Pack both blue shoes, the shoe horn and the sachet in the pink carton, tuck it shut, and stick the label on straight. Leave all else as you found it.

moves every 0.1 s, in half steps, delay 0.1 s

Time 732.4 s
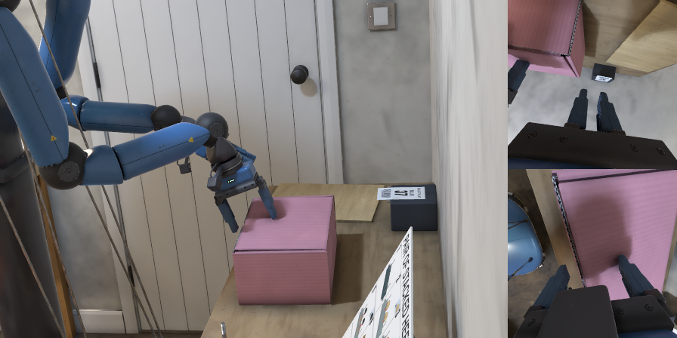C521 R483678635532595495594468486085e393622603 L484658680585550482521500598020e359614714

hold
hold
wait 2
L501500497
hold
hold
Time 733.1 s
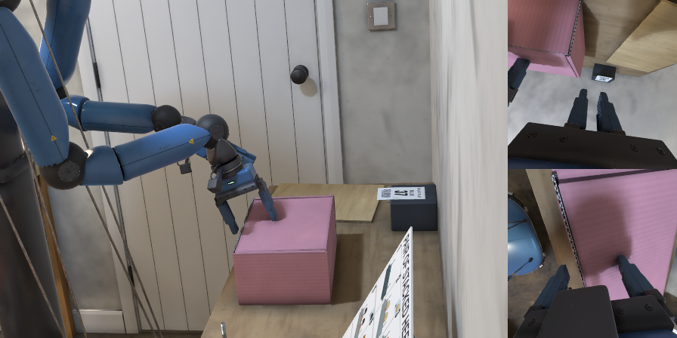C521 R483678635531595495594468486085e393622603 L484658679585550482521499598020e359614714

hold
R500480500 L515498509509510501506
R502460499500500500485 L529494516516520497516
R508454492502496499500 L535492520522524495500
R514454483503490497500 L538492523525526493500
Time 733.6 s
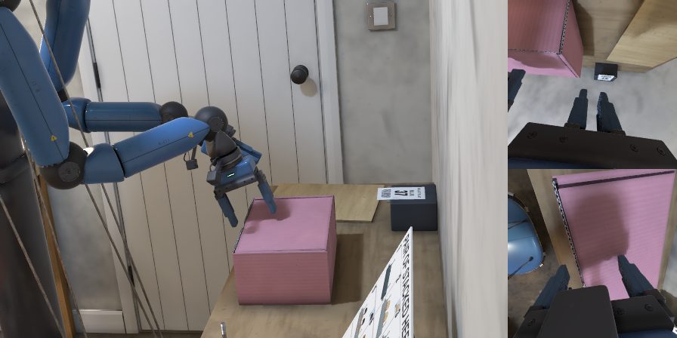C521 R484671634532595496594468487085e393622603 L489657682583551478532489594027e362616707

R518454477504488494500 L541490524525528493500
R522452475505486491473 L543490525527530493500
R530444468506480489500 L554488529532536489500
R537436458507474486473 L563486536536542482500
R541428454507470486500 L574484536540546476500
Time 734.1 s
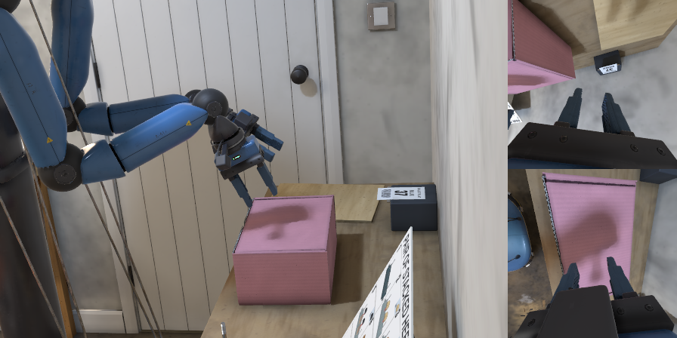C521 R492654624541591509591458504029e393622600 L505654691579550464559456568036e377622698

R544424451509470485474 L582484530541548474503
R543424449508470483500 L591488515540544472500
R542426450508470483485 L595494499537540469500
R535438459507474486500 L595496488534536468500
R526454469505482491500 L593496484532532467500
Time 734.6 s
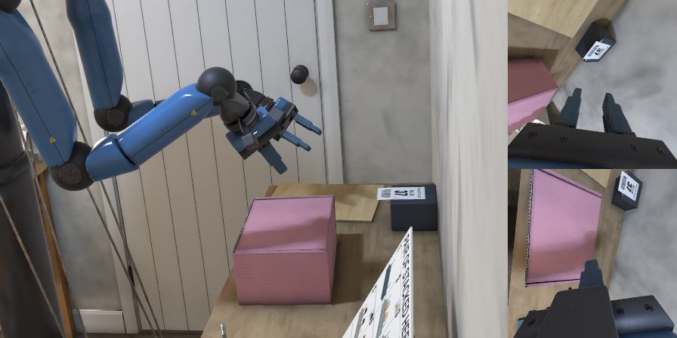C521 R503635612548583528580445524000e401621596 L531651693575543450559422522039e406624704

R513474484502490495500 L592496482529530466500
L591498483527526467500
L573498487522520471500
L551498491517514478500
R500500500 L528500495511508489500
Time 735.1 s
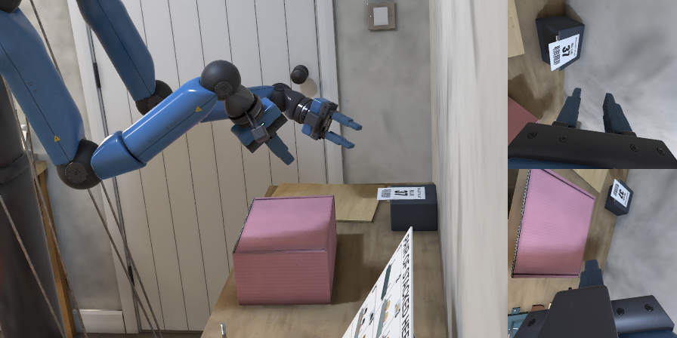C521 R504633610549582530579444526000e404620595 L550651689574534442539408495039e429618708

hold
L499500498502500499500
L497498499
hold
hold
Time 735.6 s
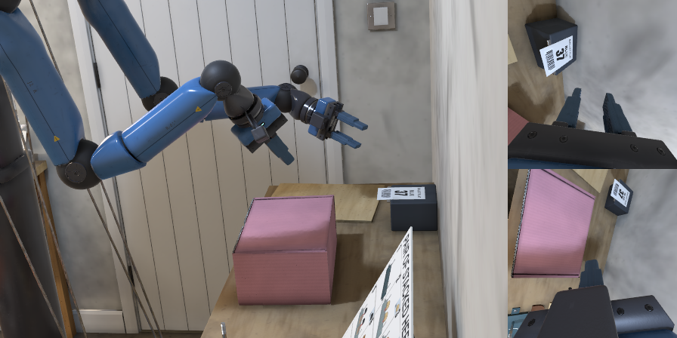C521 R504633610549582530579444525000e404620595 L551651689574534442537407493039e430618708

R500506500 L500506500
R500516500e500518500 L500518500e500518500
R498530501e502534499 L500530500e500536500
R498542501e500542500 L500542500e500542500
R500552500e496542500 L500552500e503540501
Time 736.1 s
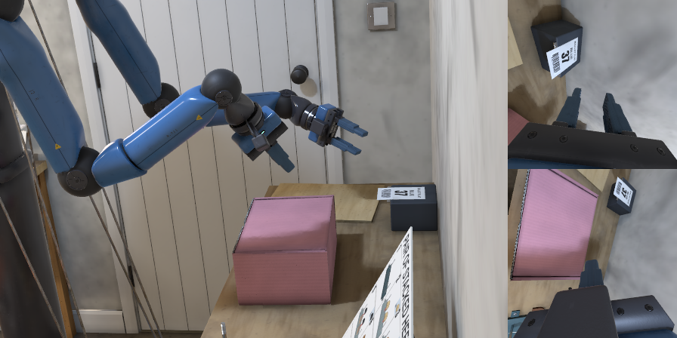C521 R504640610549582530579444525000e403626595 L551657689574534442537408493039e430624708

R500548500e497542499 L500548500e503540501
R500542500e500540500 L500540500e500540500
R500538500e500540500 L500538500e500540500
R499538498e500540500 L500538500e500540500
R499538498e502540499 L500536500e500540500
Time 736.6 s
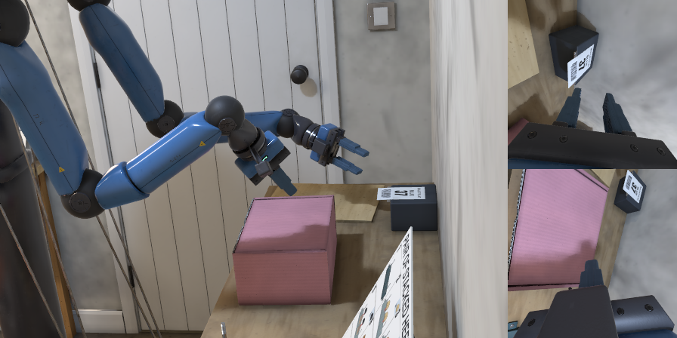C521 R504652610549582530579444525000e403638595 L551670689574534442537408493039e430635708

R500538500e500540500 L500538500e500540500
R498538501e500540500 L498538501e500540500
R498538501e500540500 L500538500e500540500
R500538500e502540499 L500538500e500540500
R500528500e506538499 L500528500e497540499
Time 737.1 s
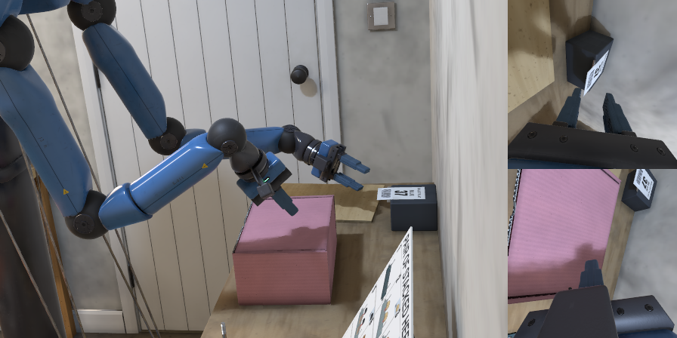C521 R504663610549582530579444525000e403649595 L551681689574534442537407493039e430646708

R500514500e506524499 L500514500e497528499
hold
hold
L497500499
hold
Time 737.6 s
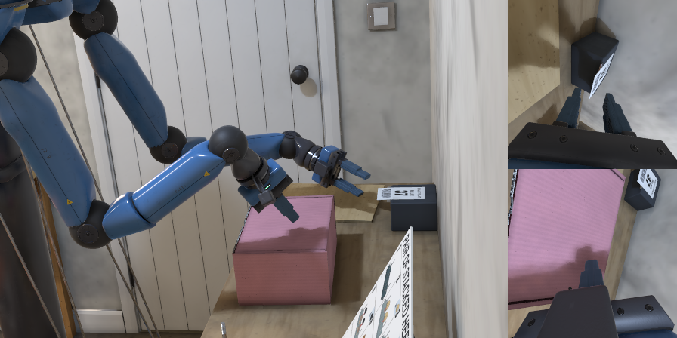C521 R504665610549582530579444525000e404652595 L551683689574534442537407493039e430650708

hold
L509502492
L523502482
L529502477499500498500
L526504478
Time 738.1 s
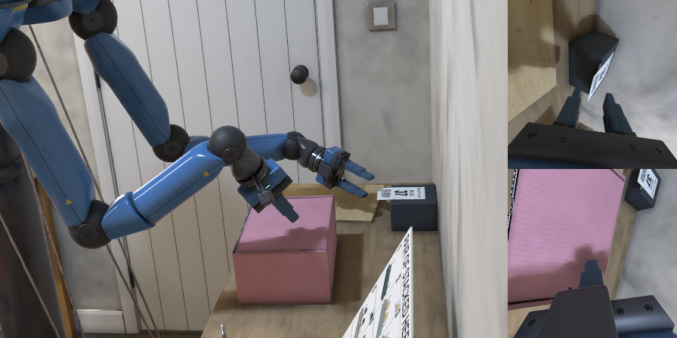C521 R504665610549582530579444525000e404652595 L555683686574534442537407493039e434648707

L521502482
L518502486
L515500489
hold
hold
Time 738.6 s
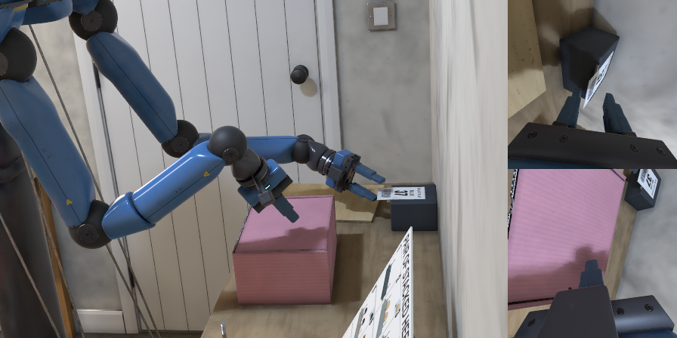C521 R504665610549582530579444525000e404652595 L560684682574534442537407493039e439646707

L498500501500500500461
hold
hold
hold
hold
hold
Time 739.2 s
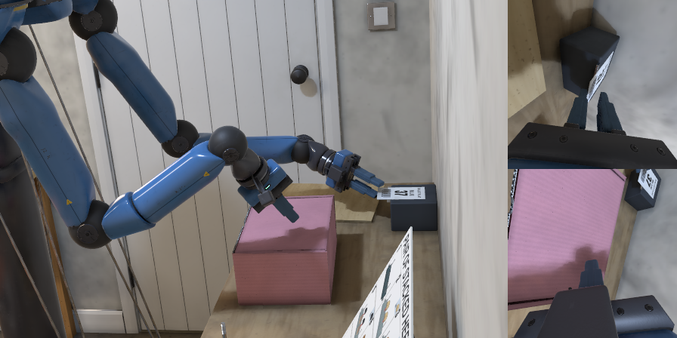C521 R504665610549582530579444525000e404652595 L559684682574534442537407493006e438646707

hold
hold
hold
hold
L494488501
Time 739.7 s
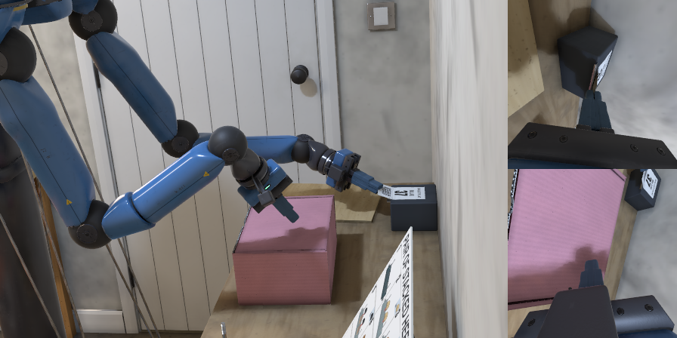C521 R504665610549582530579444525000e404652595 L560683682575533442536407493000e438646707

L490472502
L486460504
L484454503
L475442502
L462436499
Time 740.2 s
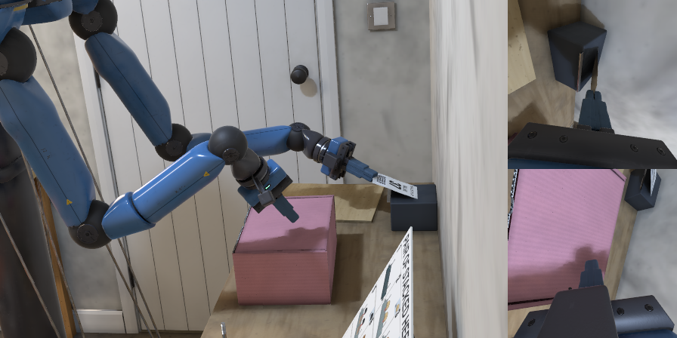C521 R504665610549582530579444525000e404652595 L555672683574534442537407493000e432649706

L448436485500498500500
L434442472
L423450461500498500500
L419456454500496500500
L417464444
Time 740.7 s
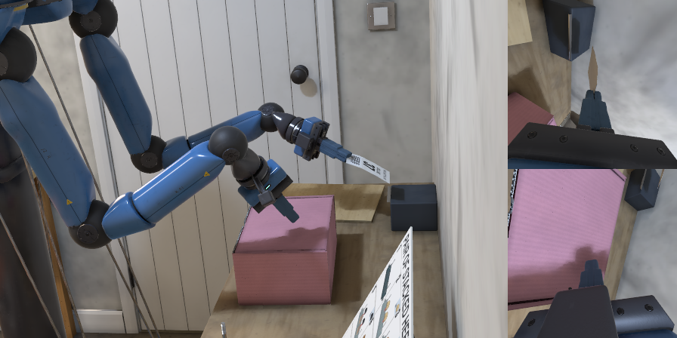C521 R504665610549582530579444525000e404652595 L537657675576535445537407494000e414654703

L420474439498498501500
L423484433
L427492427500500500500
L428498422
L430504421
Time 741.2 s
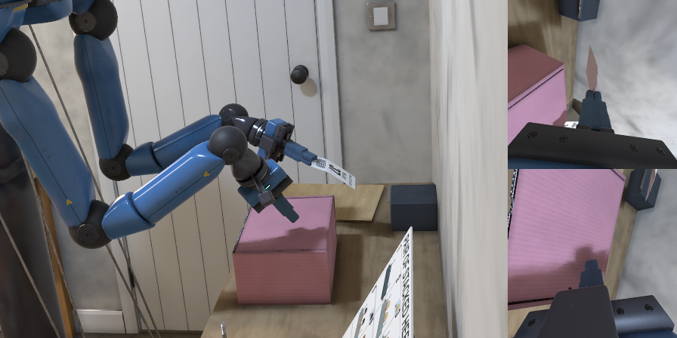C521 R504665610549582530579444525000e404652595 L515653656577535446538408494000e395656702

L430506421
L431504421
L432504422
L436504427
L449504441
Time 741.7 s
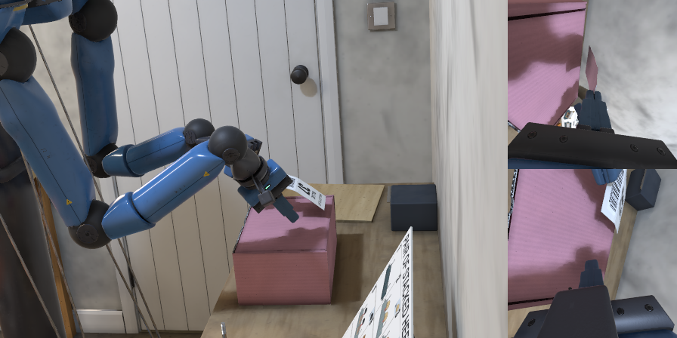C521 R504665610549582530579444525000e404652595 L495654633577535446538408494000e387655709

L462502457
L480502478
hold
hold
hold
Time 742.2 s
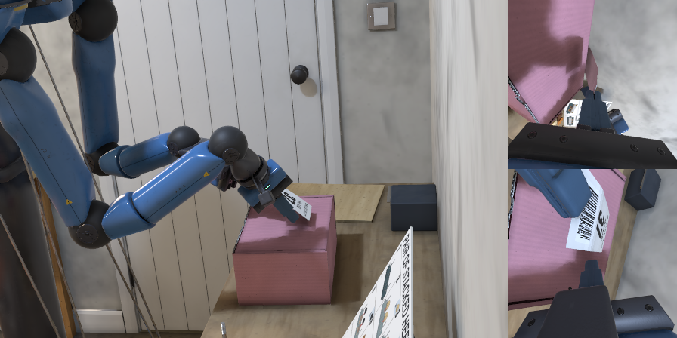C521 R504665610549582530579444525000e404652595 L492655629577535446538408494000e388655710

L500514500
L500528500
L500530500
R502500504 L498526501499500498500
R509502522 L496526502
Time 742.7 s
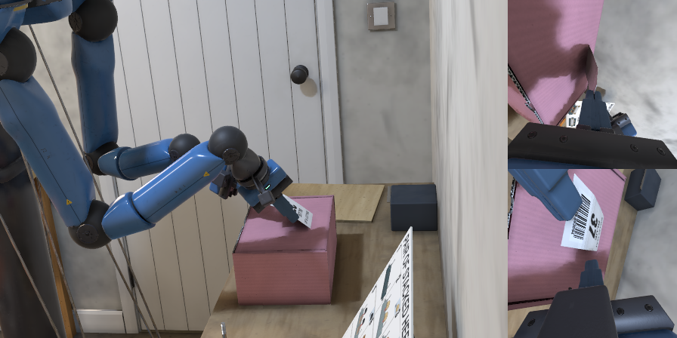C521 R504665611549582530579444525000e404652595 L491661629577534446537407494000e386655711

R521504543 L494528501
R528508562 L490528502
R532510569 L488528503
R524516557 L490526502
R514520538502498499500 L490520502
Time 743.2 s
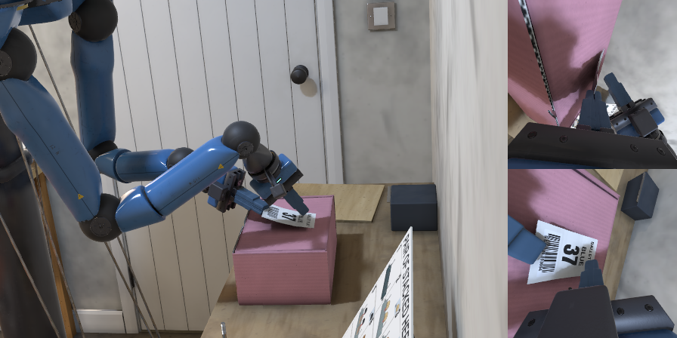C521 R511668626549582530579444526000e409650600 L489668629577534446537407495000e384654714

R507524521 L492512501
R502524514
R499524507
R499520503 L499498498
R500516500
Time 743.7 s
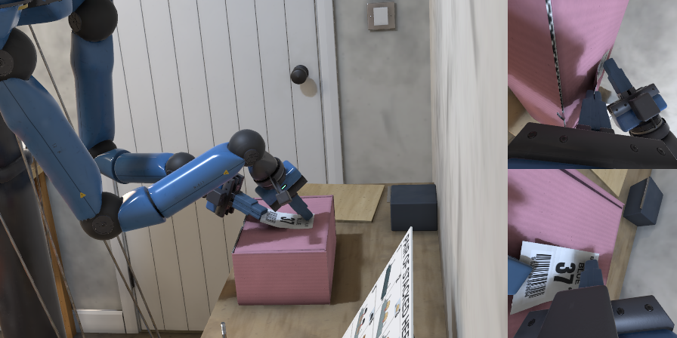C521 R512673629549581531578443526000e408650600 L489670629577534446537407495000e384654714

hold
hold
L498500501500502500512
hold
hold
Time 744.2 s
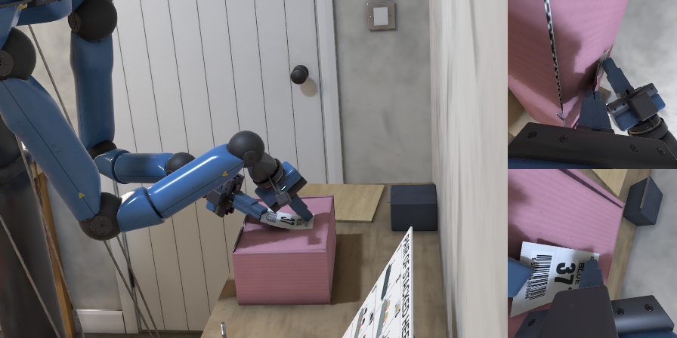C521 R512673629549581531578443526000e408650600 L489670629577534446537407495000e384654714

hold
hold
hold
L500500500
L491496508
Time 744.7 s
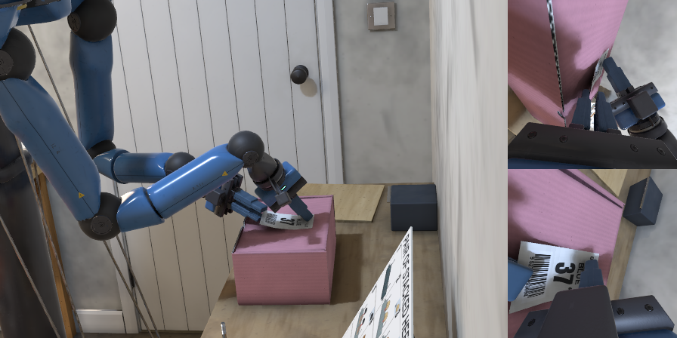C521 R512673629550581531578443526000e408650600 L487670630577534445537407494012e383654715

L481490517
L483490527
L491494534
L508500538
L519510535
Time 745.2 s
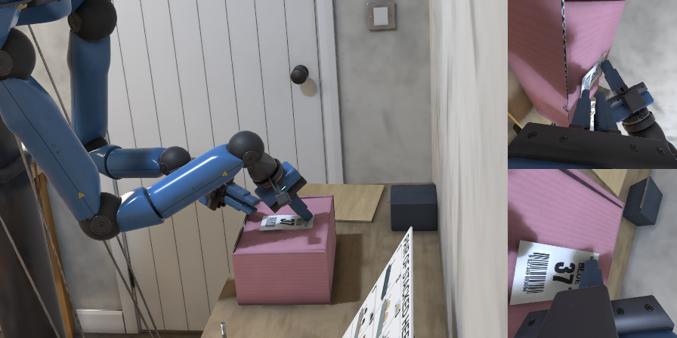C521 R512673629550581530578443526000e408650600 L485668638577534445537407494012e377652718

L516518523
L509522511
L503524503
R498512501 L503524501
R486512502 L502518499
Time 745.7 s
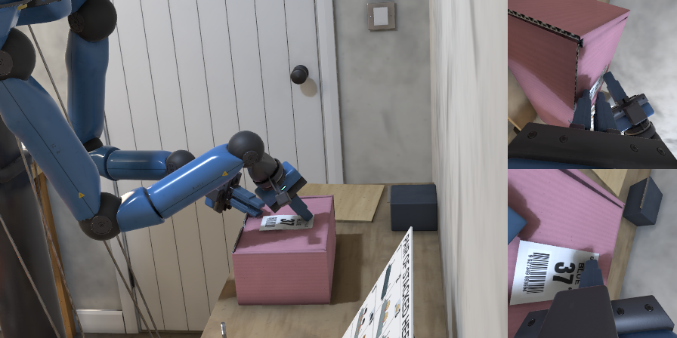C521 R512673629550581530578442526000e408650600 L487672640577532445536407495011e375652717

R469512504
R459514506
R456514508
R453514507
R455514506
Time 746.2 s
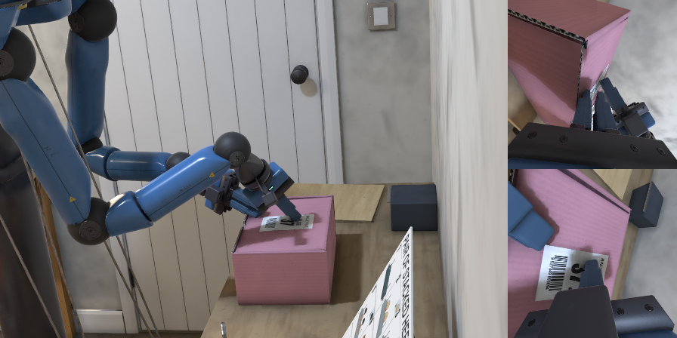C521 R503673631551581530577442526000e400653600 L487673640577532445535407495011e375652717

R455516506
R453516507501500506500
R453514507
R455514506
R457514507
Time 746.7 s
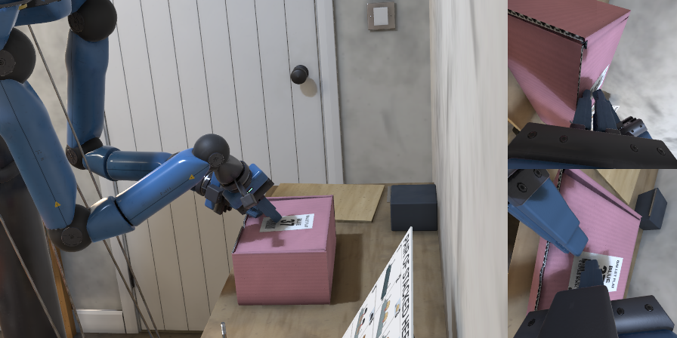C521 R493674632551580530577442526000e391655599 L487673640577532445535407495011e375652717

R461514506
R473512503
R487512501
hold
hold
R497484499501500502500 L501488502
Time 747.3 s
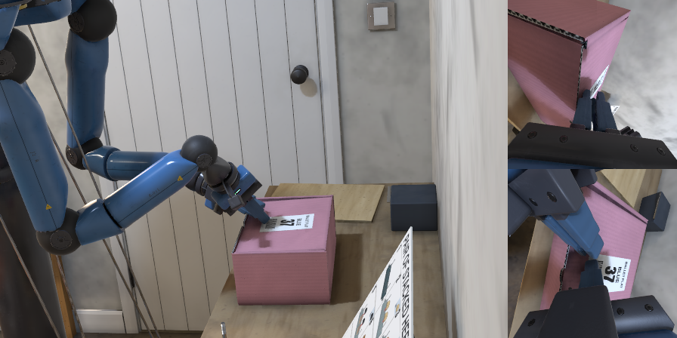C521 R489674633550581530577442526000e387655598 L487673640577532445535407495011e375652717

R497460493500500500515 L503462507501502502514
R491450469 L511450530
R482456442500500500534 L518454558500500500527
R475460426 L523458575
R473462416501500502540 L526460582499500498525
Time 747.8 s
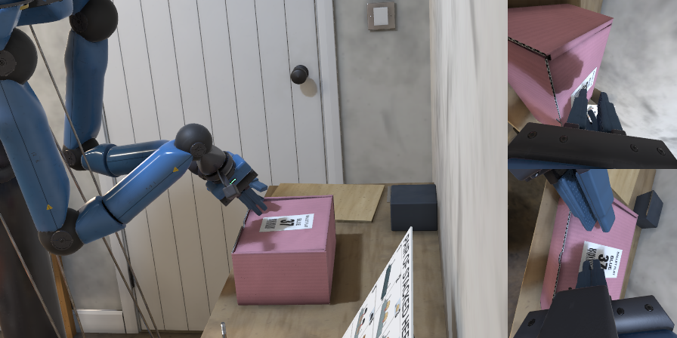C521 R485663622551581530577442526026e386655597 L490662652576533445536407494039e371651711

R474464413 L526462582
R476466419500500500519 L527464580500500500507
R481472434 L524472566
R485482454 L515480546
R492490477 L508490523
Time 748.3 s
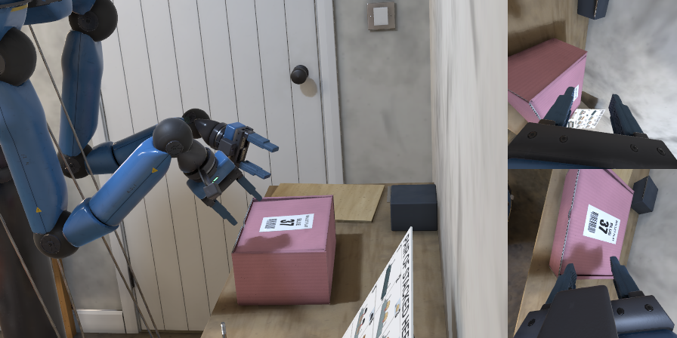C521 R479655603551580531577442525060e386655594 L496653670576532444536407495060e374653701

L503498507
hold
hold
hold
hold
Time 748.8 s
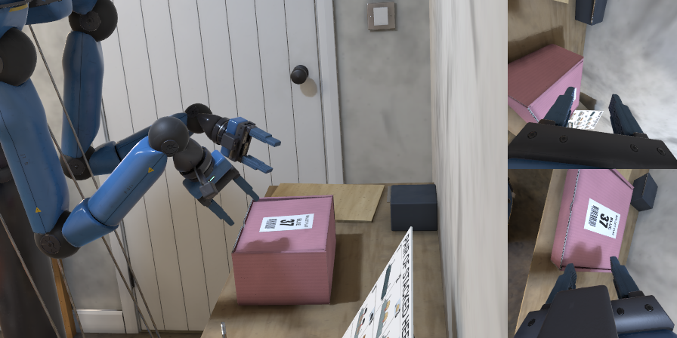C521 R479654602551581531577442525060e387655594 L497653672576533444536407495060e374653700

hold
hold
hold
hold
hold
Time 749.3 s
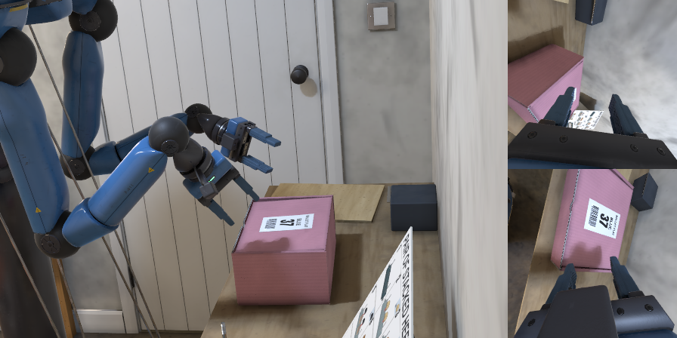C521 R479654602551581530577442525060e387655594 L497653672576533444536407495060e374653700

done
